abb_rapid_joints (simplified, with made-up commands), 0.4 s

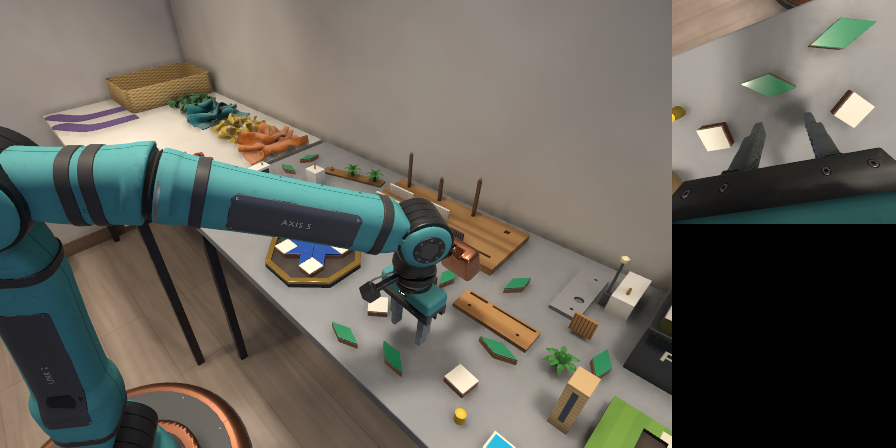R joints 10 2 109 0 69 -27, 650 -107 50, 0 1 -100, -28 96 1, 51. Base. Camera 387 -508 637, 25 77 -59, 94 -35 -5
MoveAbsJ [10.4,2.4,108.8,0.4,68.9,-27.0], v10, fine, tool0;
g_MoveTo 51.5;
Set_base [0.0,0.0,0.0];

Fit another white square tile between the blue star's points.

MoveAbsJ [17.9,8.4,102.3,-0.1,69.1,-32.5], v300, fine, tool0;
Set_base [0.1,-0.1,0.0];
